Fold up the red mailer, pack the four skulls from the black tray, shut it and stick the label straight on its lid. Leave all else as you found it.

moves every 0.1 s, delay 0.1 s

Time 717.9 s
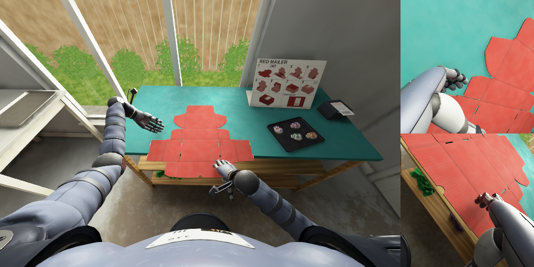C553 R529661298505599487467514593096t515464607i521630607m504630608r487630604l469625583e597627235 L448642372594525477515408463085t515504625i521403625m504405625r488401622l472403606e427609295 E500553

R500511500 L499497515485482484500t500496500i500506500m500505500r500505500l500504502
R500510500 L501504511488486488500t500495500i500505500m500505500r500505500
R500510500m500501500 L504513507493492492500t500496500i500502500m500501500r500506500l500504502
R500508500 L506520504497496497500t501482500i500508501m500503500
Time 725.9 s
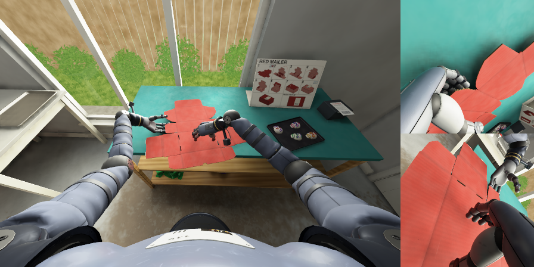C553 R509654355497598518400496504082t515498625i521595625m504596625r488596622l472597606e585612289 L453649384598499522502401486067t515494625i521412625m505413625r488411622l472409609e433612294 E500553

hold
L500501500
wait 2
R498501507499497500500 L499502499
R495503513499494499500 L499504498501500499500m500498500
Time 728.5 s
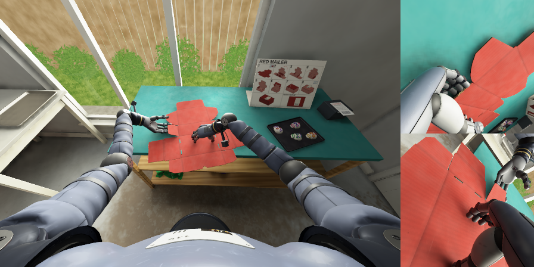C553 R508661356498598518400498503083t511497624i521596625m504596625r488596622l472597606e583613289 L456648382599499513501401485067t515494625i521412625m503412625r488411622l472409609e433610296 E500553

R503505486499506501500t510504501 L510502497500506498500
R504505486499505501500t510504501 L511502496500506499500m500499500
R503505486499505501500t511504501 L511503496499505499500
R503505486499506501500 L511503496499505498500m501500500
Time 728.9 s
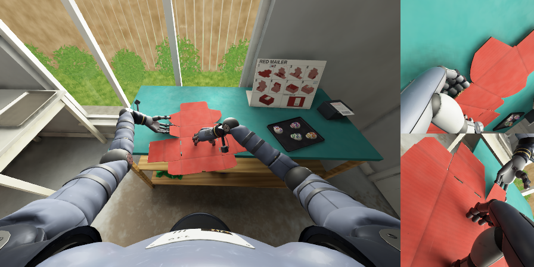C553 R509661351500598518401498510083t512498624i521596625m504596625r488596622l472597606e587615284 L459648381600499505500401485067t515494625i521412625m503411625r488411622l472409609e433607298 E500553

R503505488499505501500 L510502497500505498500
R502505492499503501500t510504501 L507502498
hold
hold
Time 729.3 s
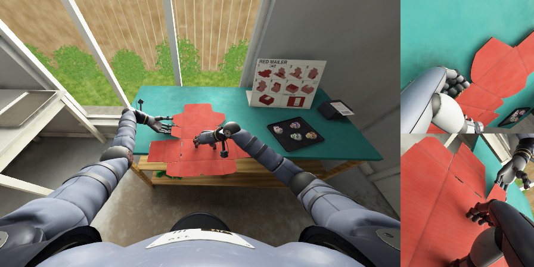C553 R510661346501598518401498516083t515498624i521596625m504596625r488596622l472597606e589617281 L462649380600499500499401485067t515494625i521412625m504412625r488411622l472409609e434606300 E500553

R500507497499502502500
R500508496499503502500 L503503499
R500509494499503501500
R500508493499504501500
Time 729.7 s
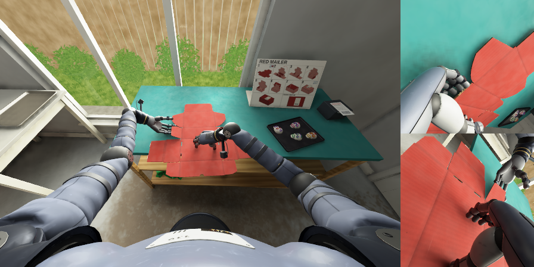C553 R510661346501598518402498518083t514498624i521596625m504596625r488596622l472597606e589617280 L462649380600499500499401485067t515494625i521412625m504412625r488411622l472409609e434606300 E500553

R500508492499504502500 L503504500m499500500
R500509492499504502500t511504501i501500500
R500513494 L503504499
R500517496t513504501 L503504499m500499500
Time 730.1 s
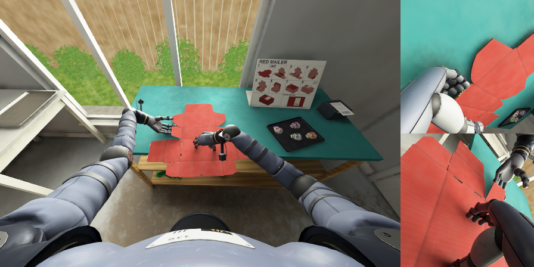C553 R510661345502598518403498523083t513498624i521595625m504596625r488596622l472597606e590618279 L462649380600499500499401485067t515494625i521412625m504413625r488411622l472409609e434605300 E500553

R501518496
R502518496498501501500t514506501i500502500
R502518496t515506501
Rt515507501 Lm499498500
Rt516507501i501503500 L502503499
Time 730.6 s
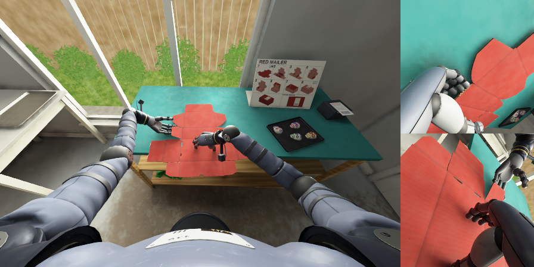C553 R509661345502598519403497523084t512496624i521594625m504596625r488596622l472597606e589618279 L462649380600499500499401485067t515494625i521412625m504413626r488411622l472409609e434605301 E500553

L502496493497499500500
Rt517508501 L501489486495496502500m499498499
L510484488496496504500e506525477
Rt517508501i501503500 L522486495497499507500m500501500e501513486
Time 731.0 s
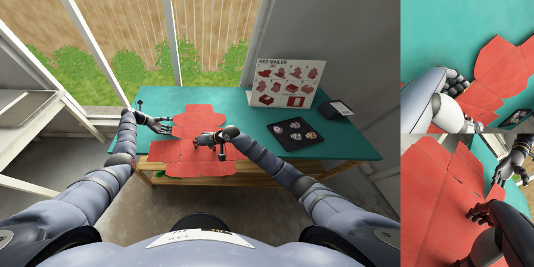C553 R509661344502598519403497523084t513496624i521594626m504596625r488596622l472597606e589618278 L462647376600502503502401488068t515494625i521411625m504411626r488411622l472409609e436612294 E500553

Rt518508500 L530492502496500507500i500502501e500503497
Ri501503499 L533499506494500506500m500502500e501496504
Rt519508500 L532506506494500506500e501494507
L528512505495500506500m500502500e501494507
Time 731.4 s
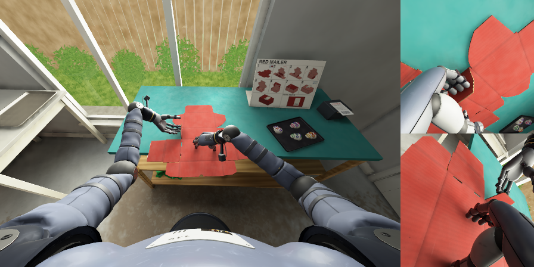C553 R509661345502598519403497523083t513497624i521595626m504596625r488596622l472597606e589618279 L474643376599513504513401495067t515494625i521412626m504411625r488411622l472409609e436615292 E500553

Rt519508501i500503500 L523515504496500506500m500501500e504496505
L518516503498500505500i500500499e507498503
Rt520509501 L505507503499500502500i500499499m500499500
R500518495498502501500 L490495503500500498500
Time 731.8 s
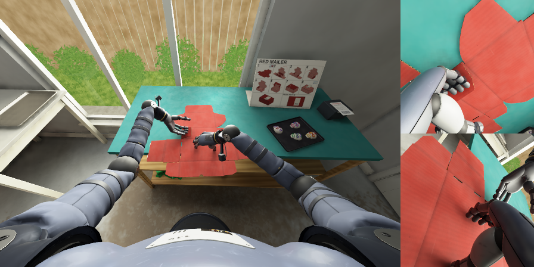C553 R510661345502598519403498523084t513497624i521596625m504596625r488596622l472597606e589618279 L485649377597522503522403500066t515494625i521413626m504413625r488411622l472409609e438613294 E500553

Ri500500499 L475485503500500496500
Rt521510501i500499500 L465479502500500494500e475494500
L458480498500500493500e469495496
L455486491500500492500e470500490
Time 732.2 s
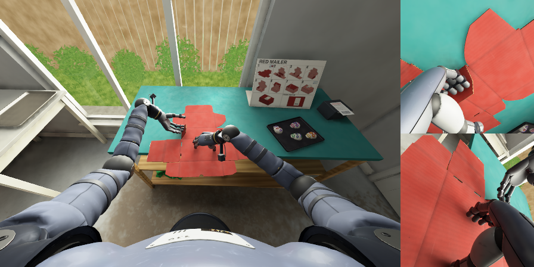C553 R509661345503598519403498523085t513497624i521598625m504596625r488596622l472597606e589618279 L475642377598517503517401500067t515494625i521412625m504412625r488411622l472409609e432611294 E500553

Rt521511501i500499500 L464495471500500493500e475517472
Rt522511500i500498500 L477502450500500495500
L484507438500500496500
Rt522512501i499498501 L485508436500501496500
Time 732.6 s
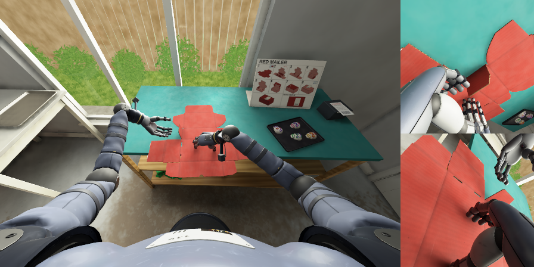C553 R509661345503598519403498523085t514496624i522597625m504596625r488596622l472597606e589618279 L460639364600508504508400500067t515494625i521412625m504412625r488411622l472409609e421618282 E500553

Ri499497501 L485508437500501496500e479518437
Ri499496501 L486508437500501496500e475510435
Rt523513500 L487512441500501496500
L489517448500501496500
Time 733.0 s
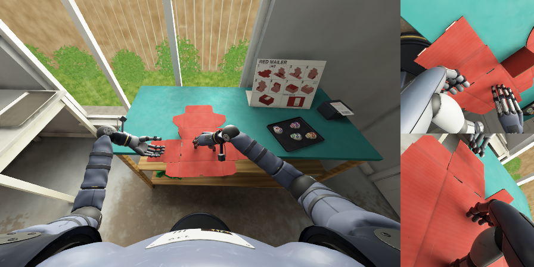C553 R509661345503598519403498523085t514497624i521597625m504596625r488596622l472597606e589618279 L453641335600503504503400499067t515494625i521412625m504412625r488411622l472409609e411627253 E500553

R502518495i500496501 L493526463499501496500
L498536479499500497500
Rt522513500i500495501 L505535489500500498500
L513527494
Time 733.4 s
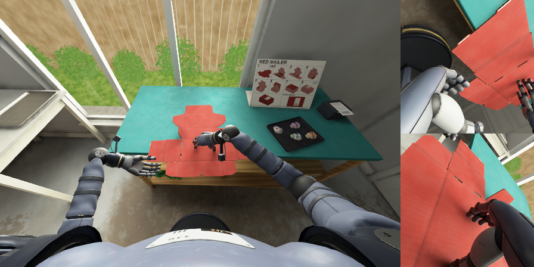C553 R509661345503598519403499523085t515497624i521598625m504596625r488596622l472597606e589618279 L450652318600498504498400500067t515494625i521412625m504412625r488411622l472409609e411629236 E500553

Rt522514500i499494501 L521515498499500499500
Rt521514500 L527504501
Ri499493501 L523492502500500501500
Rt521515500 L514481503500500502500
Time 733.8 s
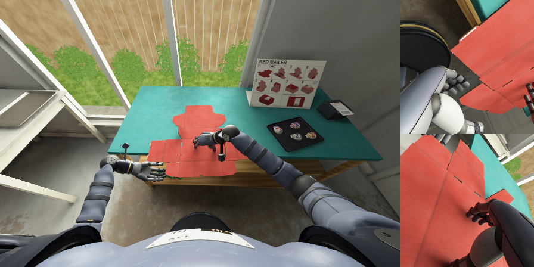C553 R509661345503598519403498523085t515497624i521597625m504596625r488596622l472597606e589618279 L459659315600496503496400500067t515494625i521412625m504412625r488411622l472409609e416631233 E500553

L508475504500500503500
Ri499492501 L506472505500500503500
L512474506499500505500i500502501
L520479507499500507500m501502500
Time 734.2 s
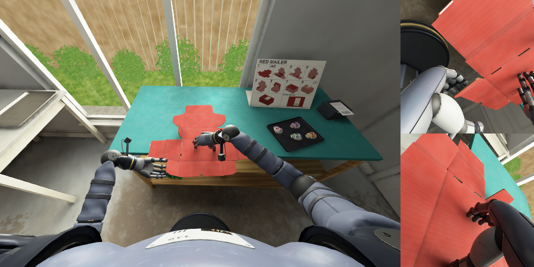C553 R509661345503598519403498522085t515497624i521597625m504596625r488596622l472597606e589618279 L463649316600500504500400499069t515494625i521411625m504411625r488411622l472409609e415631234 E500553

Rt520516500 L528488505498500508500
Ri500492501 L532496503497501507500i500502500e514505513
Rt520516501 L532504502498501506500
Rt519517501i500491501 L531509502501500507500i500499500
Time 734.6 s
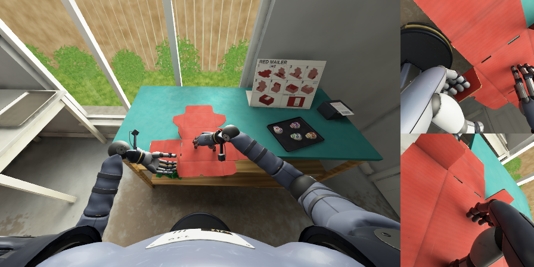C553 R509661345503598519403498523084t515497624i521597625m504596625r488596622l472597606e589618279 L475643318599512503512401502067t515494625i521413626m504412625r488411622l472409609e418632239 E500553

L526513502502500507500i500499500
L520515502501500505500
L509509501
Ri500491501 L497500500m499499500
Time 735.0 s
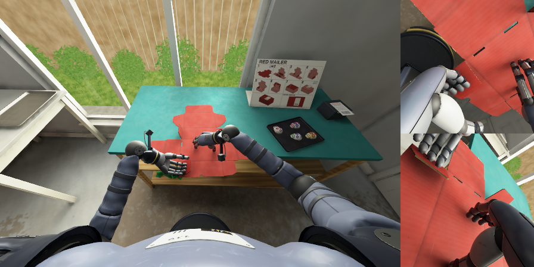C553 R509661345503598519403499523084t516497624i521596625m504596625r488596622l472597606e589618279 L486648318598521503521402500066t515494625i521412626m505413625r488411622l472409609e424634241 E500553

L483489499500500498500
L470479498500500495500m499498500
Rt518517501 L458478498500500493500
L452482499500500492500
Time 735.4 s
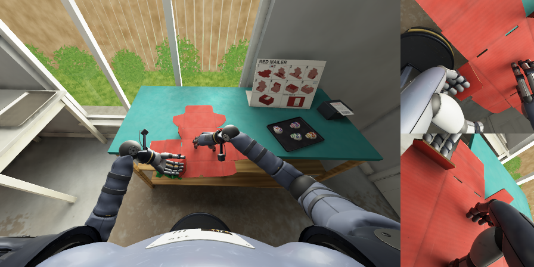C553 R509661345503598519403499523083t516497624i521596625m504596625r488596622l472597606e589618279 L479643317598518503518402500067t515494625i521412626m504412625r488411622l472409609e420632240 E500553

L465489501500500494500
L487496501
Rt517517501i501492501
hold
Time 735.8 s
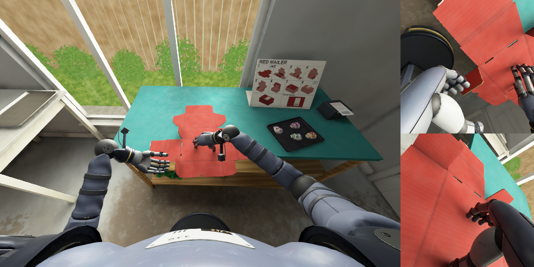C553 R510661345503598519403498523083t515497625i520595625m504596625r488596622l472597606e589618279 L465638316599510503510401500067t515494625i521412626m504412625r488411622l472409609e413630237 E500553

hold
hold
Ri501493501 L500502503
Rt516516500 L500502504
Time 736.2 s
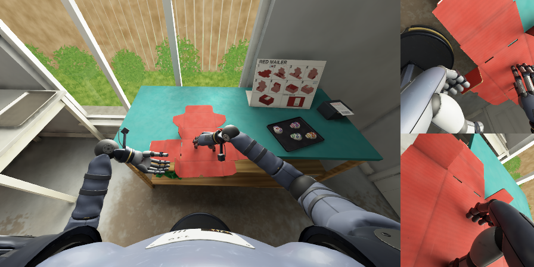C553 R509661345503598519403498523083t516497625i521595625m504596625r488596622l472597606e589618279 L465638316599510503510401500067t515494625i521412626m504412625r488411622l472409609e413630237 E500553

hold
hold
L500501502
Ri501493501
L500501510
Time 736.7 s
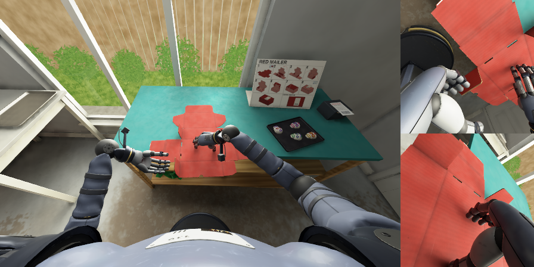C553 R509661345503598519403498523083t516497624i521595625m504596625r488596622l472597606e589618279 L465638317599510503510401500067t515494625i521412626m504412625r488411622l472409609e413630238 E500553

Rt515516501 L499500533500498500500
L498498555500495500500
Ri501493501 L498498563500494500500
L498498563499495500500
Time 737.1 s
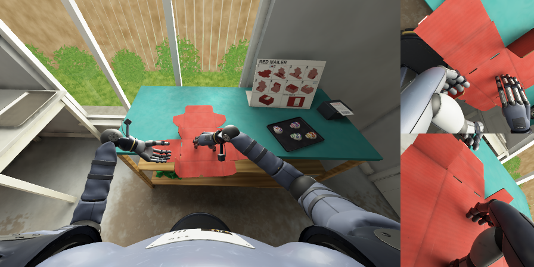C553 R509661345503598519403498524083t515497624i521595625m504596625r488596622l472597606e589618279 L465637333599510508510400500067t515494625i521412626m504412625r488411622l472409609e414629249 E500553

Ri501494501 L498498563499495500500
L498498563500494500500
Rt514516501 L498498563500494501500
Rt514515501 L497499563500494501500
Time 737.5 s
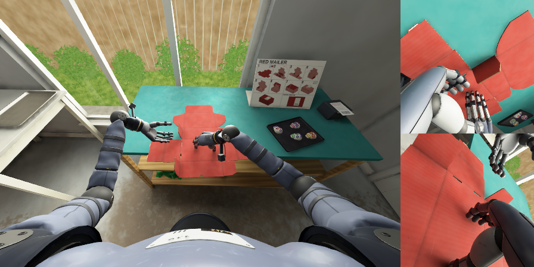C553 R509661345503598519403498524083t515497624i521595625m504596625r488596622l472597606e589618279 L464636361598509515509400501067t515494625i521412626m504412625r488411622l472409609e418623272 E500553

L497499563500494501500
L498499560500494501500
Rt514514501 L500499551500495500500
L501501543500496501500
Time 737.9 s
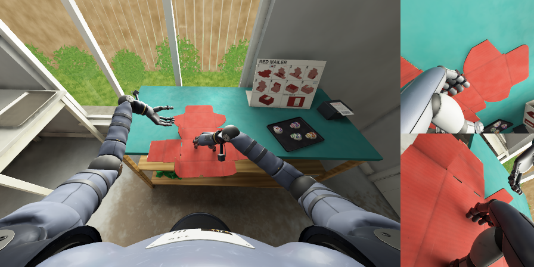C553 R509661345503598519403498524083t515497624i521595625m504596625r488596622l472597606e589618279 L463634387597509522509400502067t515494625i521412626m504412625r488411622l472409609e424610294 E500553

Rt513514501 L506503536500496501500
Ri501495501 L521509523
Rt513513501 L534516511499498501500
L536521504
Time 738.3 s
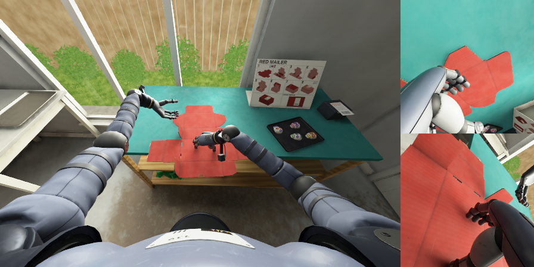C553 R509661345503598519403498524083t515497624i521595625m504596625r488596622l472597606e589618279 L469636399596509526509400502067t515494625i521412626m504412625r488411622l472409609e432595307 E500553

L531520499501499501500
L519516493504500500500
Rt513512501 L508509488507500500500
L502497485512499500500
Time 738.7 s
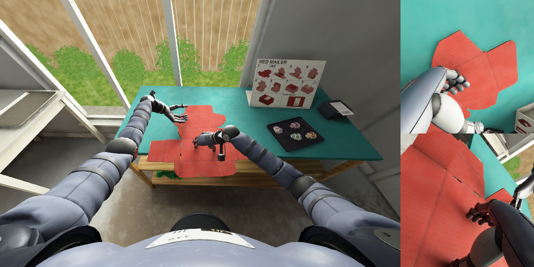C553 R509661345503598519403498524083t515497624i521595626m504596625r488596622l472597606e589618279 L480643397596509527510401498067t515494625i521412626m504412625r488411622l472409609e438600305 E500553

Rt512512501 L500488482516499500500
L500486478518500500500l499501501e481534461
Rt512512502i501496501 L501487476520501500500e480529460
L501488474521500500500m500501500e487527458
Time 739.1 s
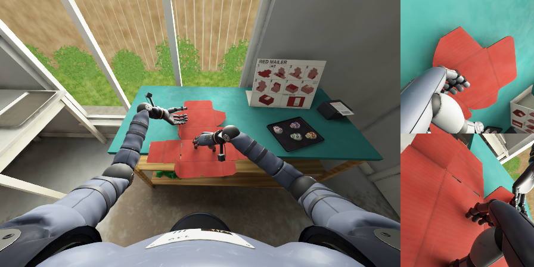C553 R509661345502598519403498523083t515497624i522595626m504596625r488596622l472597606e589618279 L481637389596503529511405472067t515494625i521412626m504412625r488411622l475410609e433616289 E500553

L501489473522500500500l496500500
Ri500497500 L501490472522500500500
Ri499497500 L501493472522500499500l494498500
L500497471523500499500l494496499
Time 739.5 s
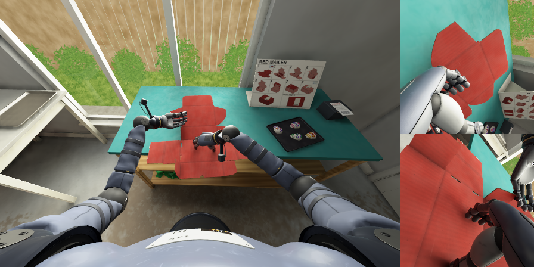C553 R509661345502598519403498523083t515497625i522595626m504596625r488596622l472597606e589618279 L482630376596494528512420441067t515494625i521412626m504413625r488411622l476414610e429627272 E500553

Ri499498500 L500499472523499500500l497496499
Rt512512501 L501500473523499500500l501498499
L501501473523500500500
Rt512511501i499498501 L501504474523500500500e497505468
